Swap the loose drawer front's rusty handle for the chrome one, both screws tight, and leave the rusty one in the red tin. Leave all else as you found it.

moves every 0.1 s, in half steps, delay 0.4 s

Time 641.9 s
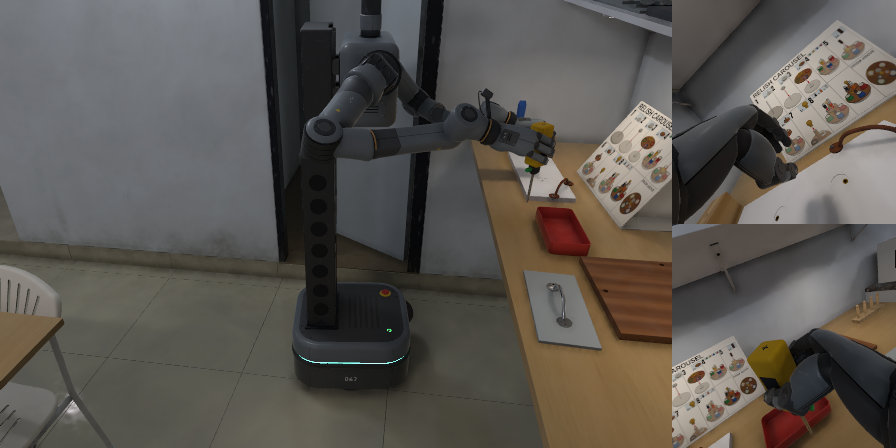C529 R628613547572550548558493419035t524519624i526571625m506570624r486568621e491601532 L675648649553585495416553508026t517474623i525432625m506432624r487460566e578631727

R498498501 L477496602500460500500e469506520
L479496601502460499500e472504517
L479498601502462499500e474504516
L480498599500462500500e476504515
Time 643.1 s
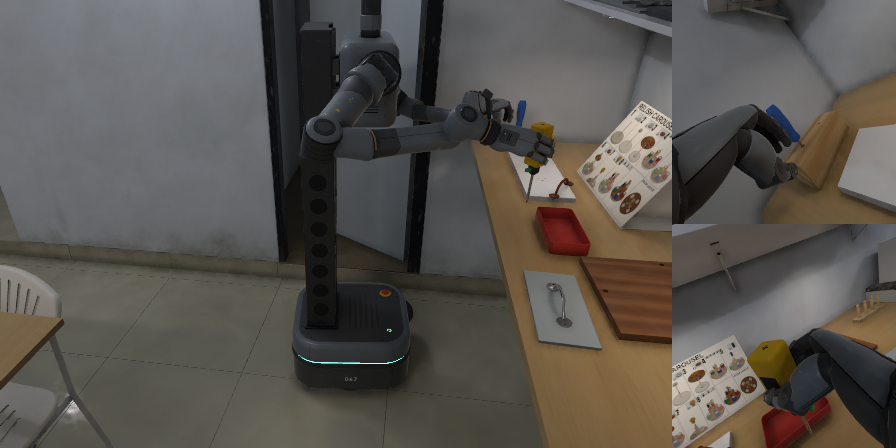C529 R628613547572550548558493419035t524519624i526571625m506570624r486568621e491600532 L661645710541585534435553446026t517474623i525432625m506432624r487460566e560634740

B500500498
B500500494
B500500488
B500500482
B500500476
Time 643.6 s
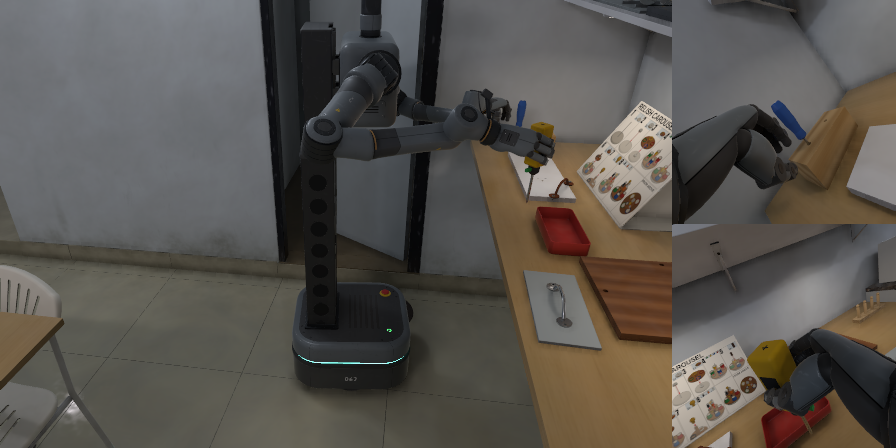C529 R628613547572550548558493419035t524519624i526571625m506570624r486568621e491600532 L661645712540585535437553444026t517474623i525432625m506432624r487460566e559634741

R497498499 L499500498 B500500470
R497498499 B500500464
R497498499 B500500459
B500500455
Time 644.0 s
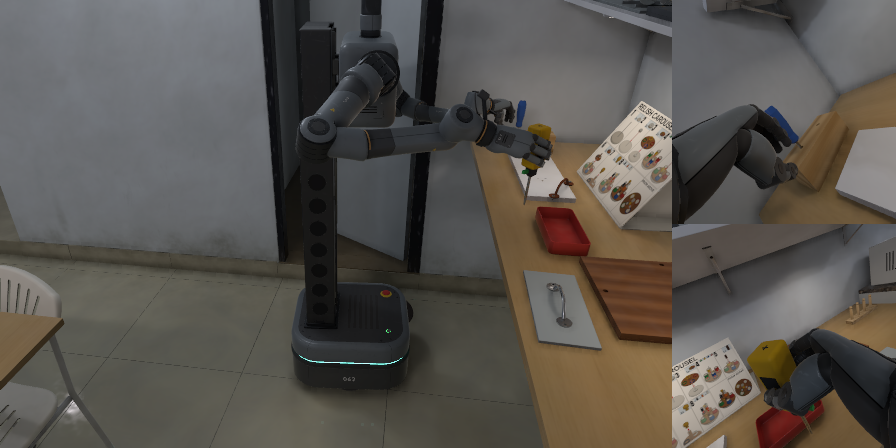C529 R624613543574550545555493417035t524519624i526571625m506570624r486568621e487600533 L663645706541585533434553446026t517474623i525432625m506432624r487460566e562634739

B500500450
R498498501 B500500445
L499498498 B500500440
B501500435
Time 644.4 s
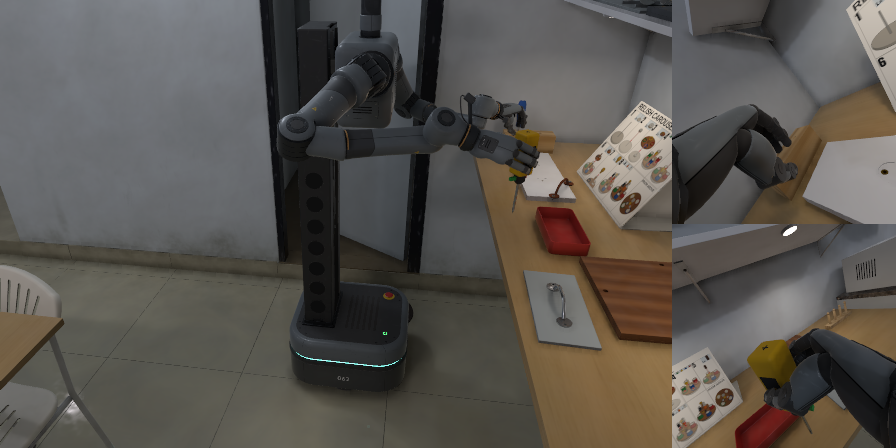C529 R612613531579550536546493411035t524519624i526571625m506570624r486568621e475600536 L669646689545585529429553454026t517474623i525432625m506432624r487460566e572634734

R498498501 B501500431
B500500428
R498498501 B500500425
L498500501 B500500422
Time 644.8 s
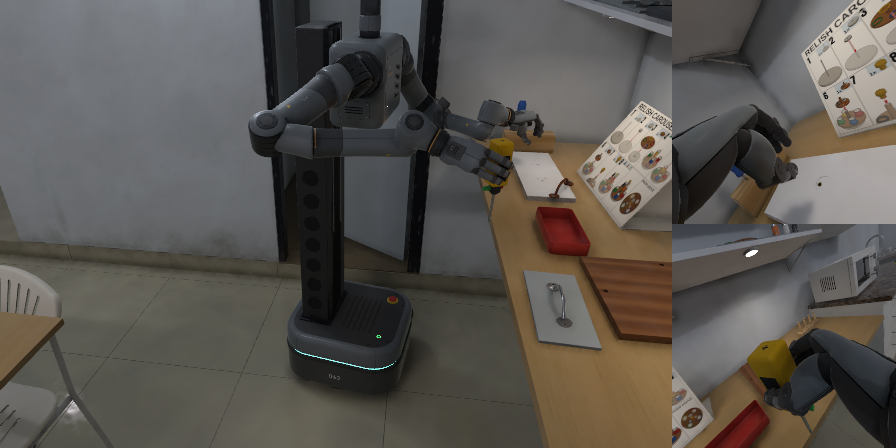C529 R591613516584550522530493405035t524519624i526571625m506570624r486568621e458600544 L674645662549585520422553467026t517474623i525432625m506432624r487460566e585634723

B500500420
B500500418
B501501413
B500501411
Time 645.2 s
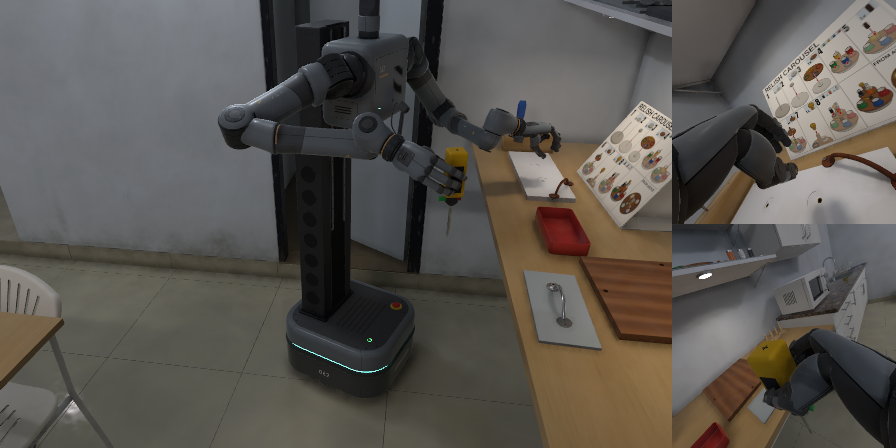C529 R560613502587550504508493401035t524519624i526571625m506570624r486568621e437600559 L674645626552585509417553484026t517474623i525432625m506432624r487460566e600634706

B499501413
B500501415
B500501415
B501501414
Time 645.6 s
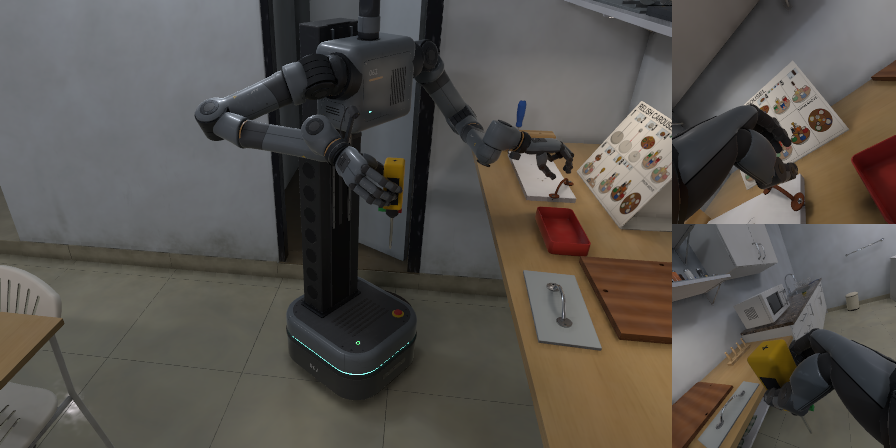C529 R524614492585550483483494402035t524519624i526572625m506570624r486568621e418600581 L664646585552585497415553506026t517474623i525432625m506432624r487460566e611634685

B501501414
B501501416
B500501419
B500501421
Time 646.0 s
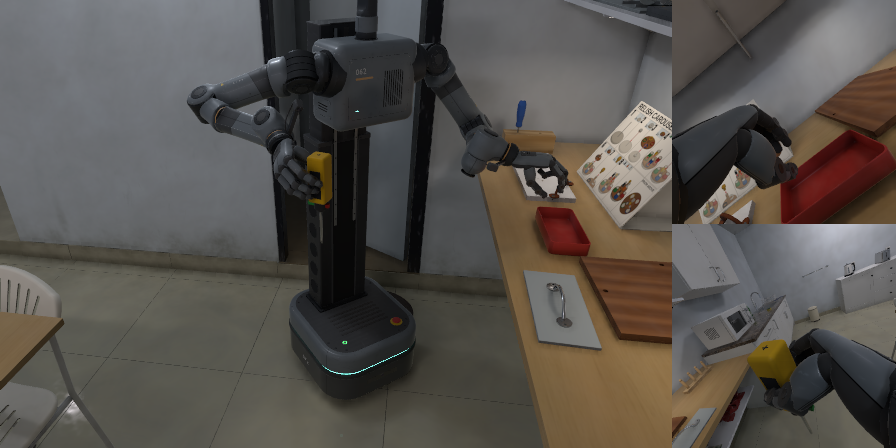C529 R478613498576550458456493411035t524519624i526571625m506570624r486568621e402600619 L640645546550585481421553530026t517474623i525432625m506432624r487460566e618634653

B501501424
B501501426
B501501430
B501501433
